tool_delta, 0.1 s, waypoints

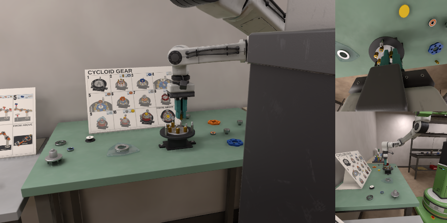R 47 277 920, 0 100 0, 97 0 24, 12. Base. Camera 389, 0 28 96, 100 1 0

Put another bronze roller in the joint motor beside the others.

R500500505501500502488 B500500500
